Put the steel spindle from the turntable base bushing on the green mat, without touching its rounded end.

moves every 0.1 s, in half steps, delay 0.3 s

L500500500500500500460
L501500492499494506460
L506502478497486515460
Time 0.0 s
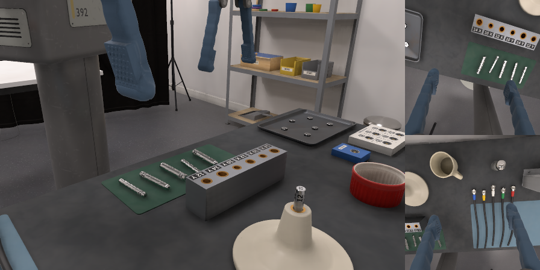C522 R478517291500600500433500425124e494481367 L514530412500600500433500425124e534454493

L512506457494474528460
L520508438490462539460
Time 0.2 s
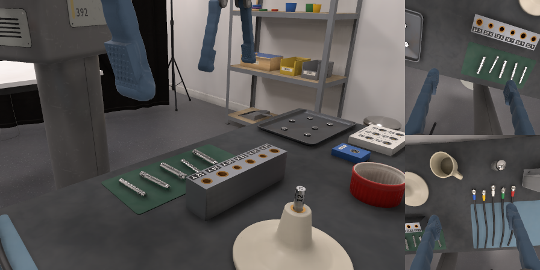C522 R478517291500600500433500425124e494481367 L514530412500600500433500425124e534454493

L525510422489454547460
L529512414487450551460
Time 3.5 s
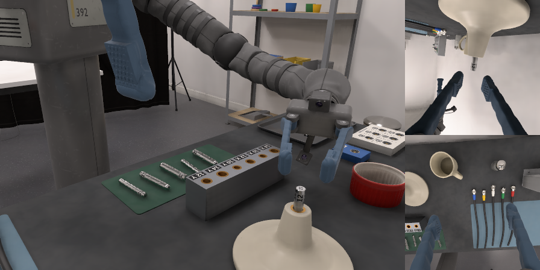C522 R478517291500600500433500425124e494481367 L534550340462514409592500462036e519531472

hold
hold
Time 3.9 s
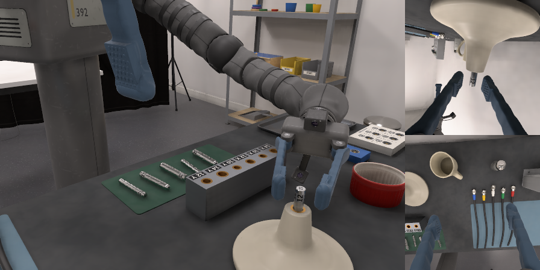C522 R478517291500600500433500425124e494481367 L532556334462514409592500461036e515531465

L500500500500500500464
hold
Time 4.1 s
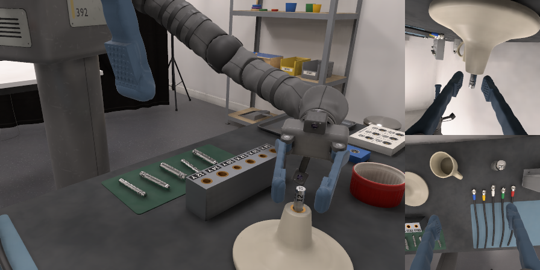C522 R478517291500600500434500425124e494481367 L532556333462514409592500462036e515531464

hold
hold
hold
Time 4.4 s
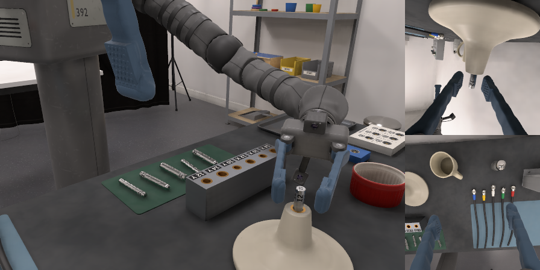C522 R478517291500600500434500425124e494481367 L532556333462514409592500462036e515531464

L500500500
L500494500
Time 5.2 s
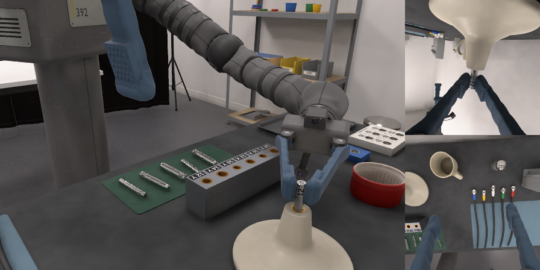C522 R478517291500600500433500425124e494481367 L531553333462514409592500462010e516531465

L480426556518512491500
L469450593533522484500
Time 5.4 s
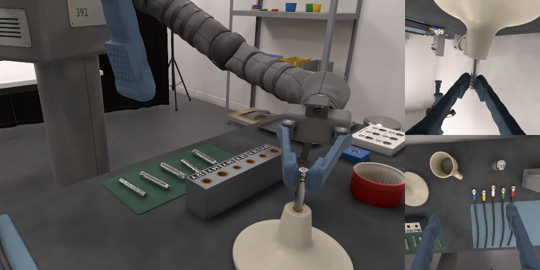C522 R478517291500600500433500425124e494481367 L532550333462514409592500462010e518530466

L463476618544534478500
L459498629549542475500
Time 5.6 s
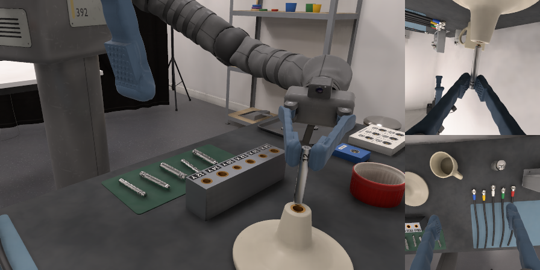C522 R478517291500600500433500425124e494481367 L531541335462516409592500461010e520527469

L458512632549548469500
L462518629547550466500
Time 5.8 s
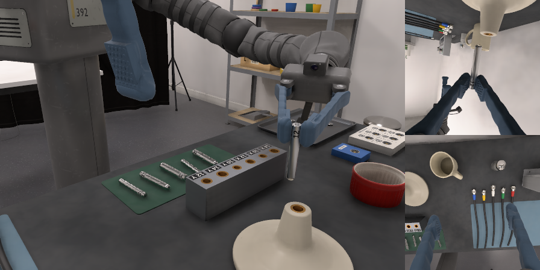C522 R478517291500600500433500425124e494481367 L530538339459522411591499458010e526522475

L463520625546554464500
L465522621542556462500
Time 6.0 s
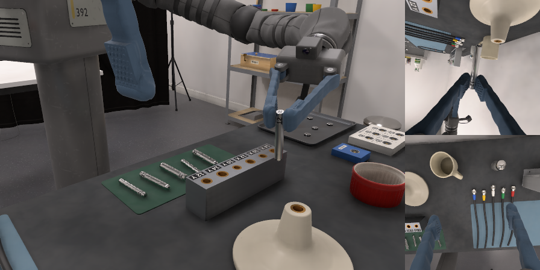C522 R478517291500600500433500425124e494481367 L525537352451539422585499447010e531514481

L467522617537558463500
L469522613533558461500
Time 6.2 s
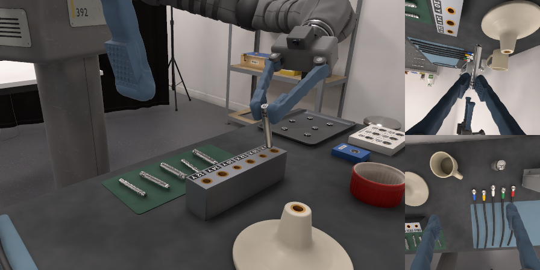C522 R478517291500600500433500425124e494481367 L522538361446552434577498436010e534506485

L471524609528560461500
L475524604524562459500
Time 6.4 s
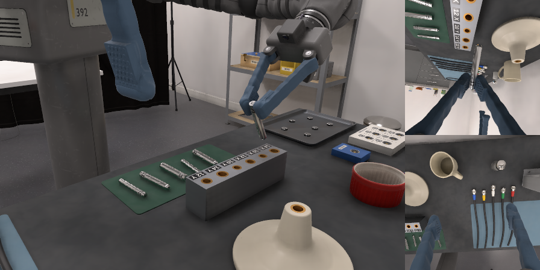C522 R478517291500600500433500425124e494481367 L519540371444564448567499425010e536498485

L477526600521562458500
L478528596518564458500
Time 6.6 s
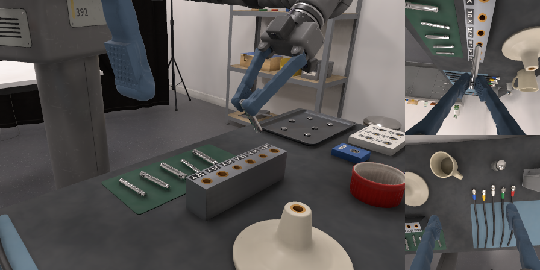C522 R478517291500600500433500425124e494481367 L518541377443572459558499418010e537491486

L479530593514564459500
L479532587508564458500
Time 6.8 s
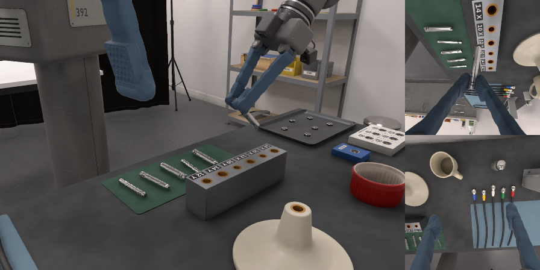C522 R478517291500600500433500425124e494481367 L515544387448582476540498408010e537485486

L481534583504566459500
L482536578500566462500
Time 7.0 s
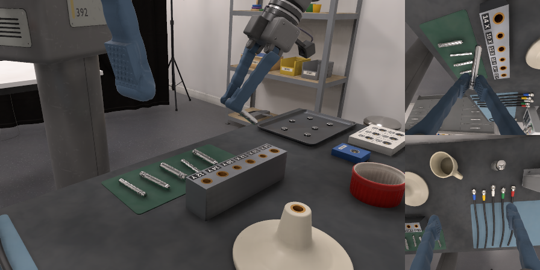C522 R478517291500600500433500425124e494481367 L513546395454588487524499403010e537480486

L484540574499566463500
L485544568494566464500
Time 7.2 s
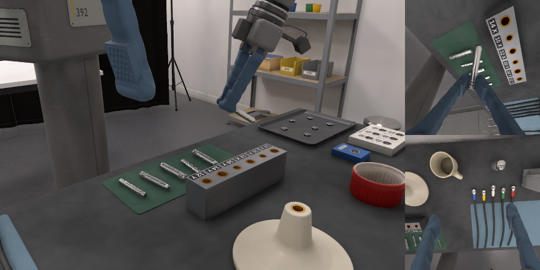C522 R478517291500600500433500425124e494481367 L512549402463593496507499400010e537476486

L487550561490566465500
L490554551487566467500
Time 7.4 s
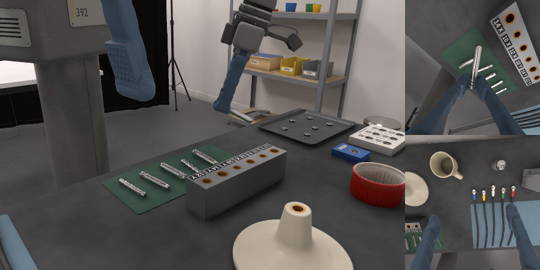C522 R478517291500600500433500425124e494481367 L510552408473596502489499401010e537472487

L489560541485566468500
L492568532483564472500
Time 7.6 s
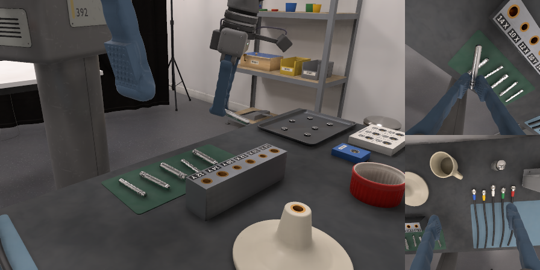C522 R478517291500600500433500425124e494481367 L509555413484599504472499404010e537469489

L494578522483560475500
L497578515485550481500
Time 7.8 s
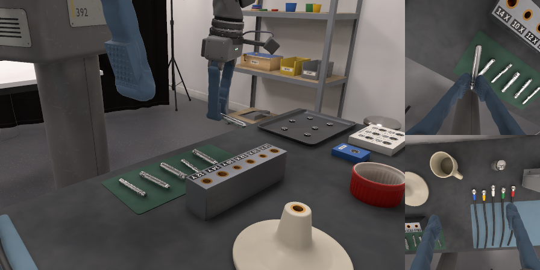C522 R478517291500600500433500425124e494481367 L508560417493600503455499411010e537468490

L496570508490532487500
L495550504493518495500
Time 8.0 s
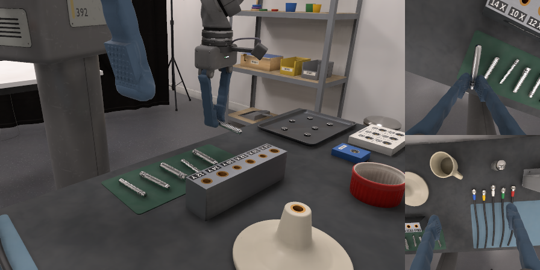C522 R478517291500600500433500425124e494481367 L508565420501600499440500420010e537468491

L498528501
hold
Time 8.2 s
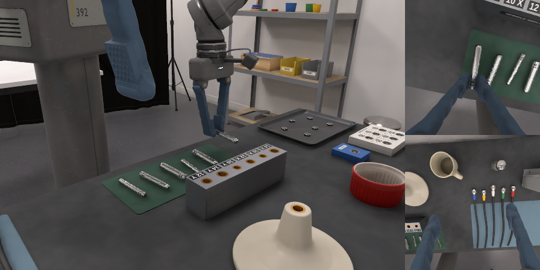C522 R478517291500600500433500425124e494481367 L508570421505600495431500427010e537470492

hold
hold
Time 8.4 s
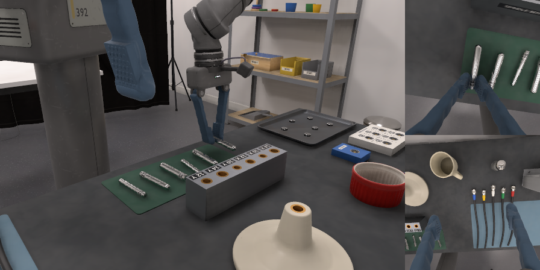C522 R478517291500600500433500425124e494481367 L507575421507599493427500432010e538473492

L500500500
hold
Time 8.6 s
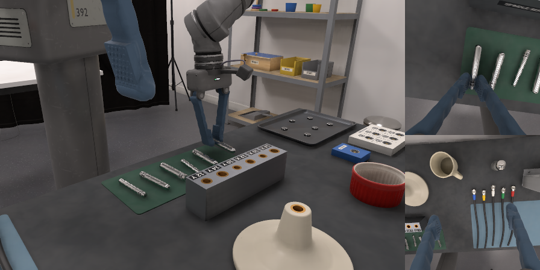C522 R478517291500600500433500425124e494481367 L507576421507599492426500433010e538474492

L500504500
L500512500
L500520500
L500522500
L500520500
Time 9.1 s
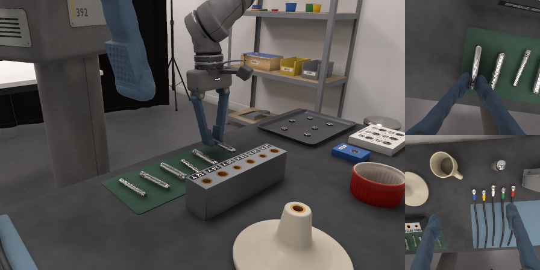C522 R478517291500600500433500425124e494481367 L507576421507599492426500433010e538474492

L500516500
hold
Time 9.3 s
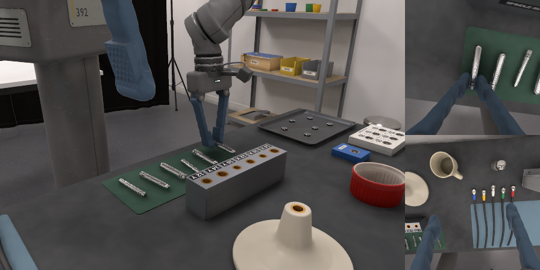C522 R478517291500600500433500425124e494481367 L507578421507599492426500433010e538475492

hold
hold
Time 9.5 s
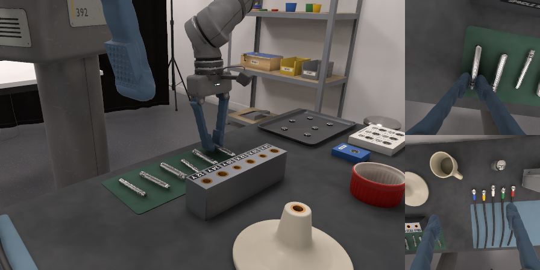C522 R478517291500600500433500425124e494481367 L507580421507599492426500433010e538476491

hold
L500500500500500500514
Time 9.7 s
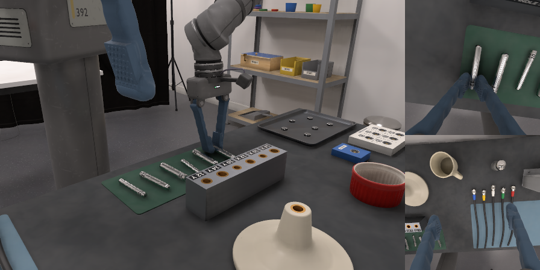C522 R478517291500600500433500425124e494481367 L507581421507599492426500433010e538477491

hold
hold
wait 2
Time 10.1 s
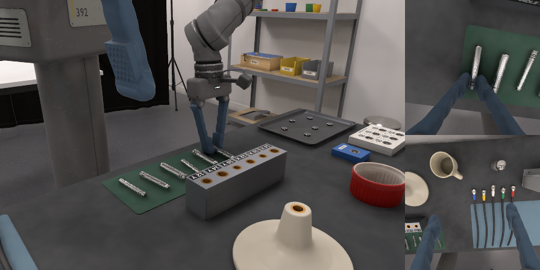C522 R478517291500600500433500425124e494481367 L507581421507599492426500433010e538477491

hold
L500496500
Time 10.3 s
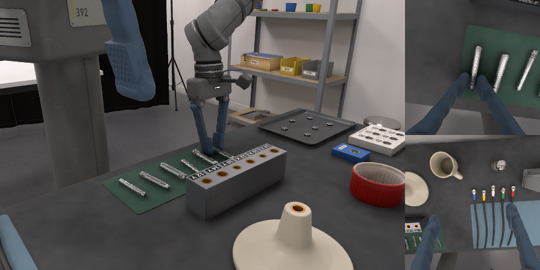C522 R478517291500600500433500425124e494481367 L507581421507599492426499433022e538477491

L500484500
L500460500
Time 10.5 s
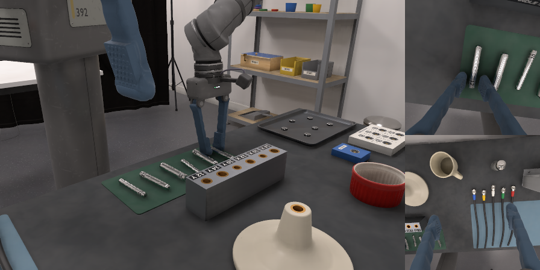C522 R478517291500600500433500425124e494481367 L507581421507599492426499433024e538477491

L500434500
L502408499
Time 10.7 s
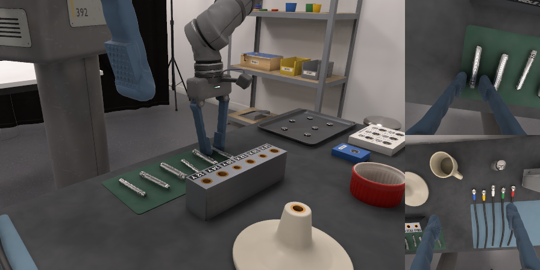C522 R478517291500600500433500425124e494481367 L507581421507599492426500433024e538477491

L502388499
L500384500
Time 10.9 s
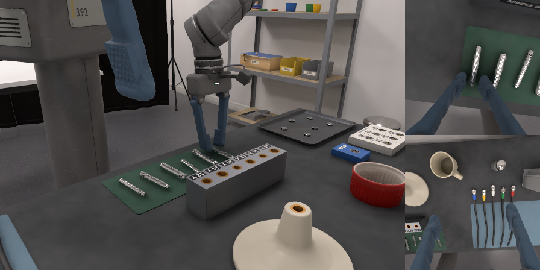C522 R478517291500600500433500425124e494481367 L507579421507599492426500433024e538475492

L498396501
L498424501
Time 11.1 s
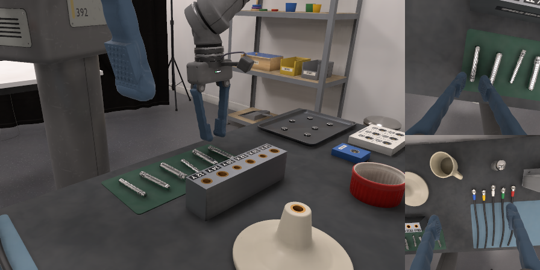C522 R478517291500600500433500425124e494481367 L507572421507599492426500433024e538471493

hold
L500480500
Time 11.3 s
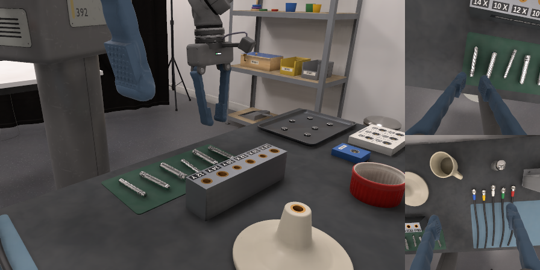C522 R478517291500600500433500425124e494481367 L508561421507599491426500433024e537464495

hold
hold
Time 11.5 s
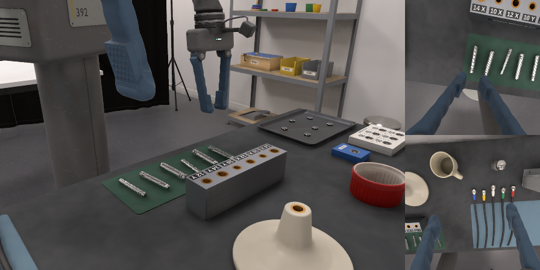C522 R478517291500600500433500425124e494481367 L507555421507599491426500433024e536460497

hold
hold
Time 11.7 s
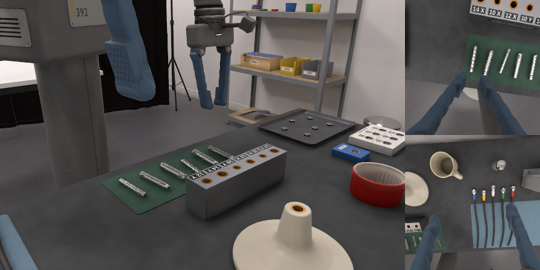C522 R478517291500600500433500425124e494481367 L507553421507599492426500433024e535458497

hold
hold
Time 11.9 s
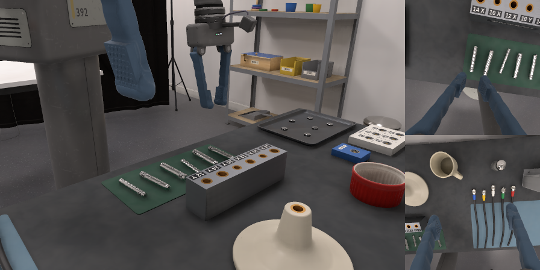C522 R478517291500600500433500425124e494481367 L507553421507599492426500433024e535458497

hold
hold
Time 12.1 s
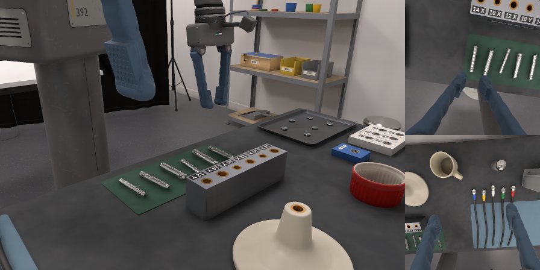C522 R478517291500600500433500425124e494481367 L507553421507599492426500433024e535458497

hold
hold
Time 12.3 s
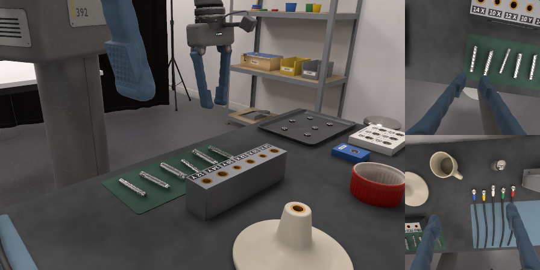C522 R478517291500600500433500425124e494481367 L507553421507599492426500433024e535458497

hold
hold
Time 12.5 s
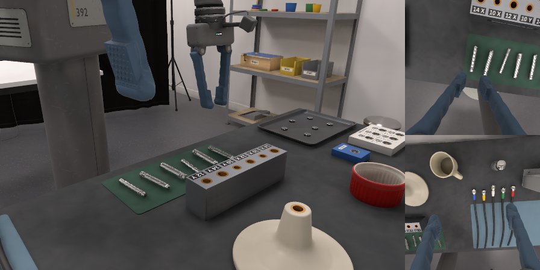C522 R478517291500600500433500425124e494481367 L507553421507599492426500433024e535458497

done
